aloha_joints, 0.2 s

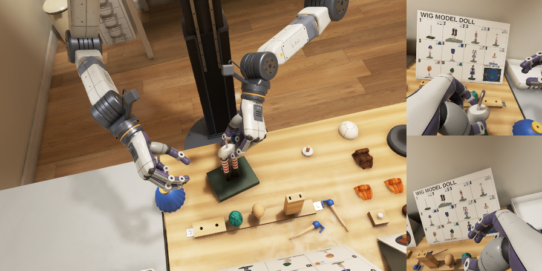R joints -6 27 -11 112 44 -38 46, 505 -142 232, 21 79 -58, 97 -25 0, 31, tips 15 24 125, 24 69 125, 6 70 125, -10 40 66, -21 39 59. L joints 5 23 -49 111 -9 -47 92, 446 -27 179, 18 -68 -71, -97 -24 -1, 15, tips 16 -25 124, 15 -65 125, 7 -45 63, -10 -43 56, -22 -42 51. Torso joints 867. Base. Camera 855 -56 861, -57 -3 -82, 16 97 -15
[0.079, 0.393, -0.857, 1.942, -0.164, -0.813, 1.600, 0.16, 0.016, -0.025, 0.124, 0.015, -0.065, 0.125, 0.007, -0.045, 0.063, -0.010, -0.043, 0.056, -0.022, -0.042, 0.051, -0.105, 0.469, -0.195, 1.951, 0.772, -0.671, 0.798, 0.32, 0.015, 0.024, 0.125, 0.024, 0.069, 0.125, 0.006, 0.070, 0.125, -0.010, 0.040, 0.066, -0.021, 0.039, 0.059, 0.867, 0.000, 0.000, 0.000]

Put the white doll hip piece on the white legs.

[0.075, 0.391, -0.857, 1.926, -0.171, -0.795, 1.602, 0.00, 0.016, -0.036, 0.122, 0.017, -0.055, 0.122, 0.007, -0.045, 0.063, -0.010, -0.043, 0.055, -0.022, -0.042, 0.051, -0.105, 0.469, -0.195, 1.950, 0.772, -0.670, 0.798, 0.32, 0.015, 0.024, 0.125, 0.024, 0.069, 0.125, 0.006, 0.070, 0.125, -0.010, 0.040, 0.066, -0.021, 0.039, 0.059, 0.867, 0.000, 0.000, 0.000]
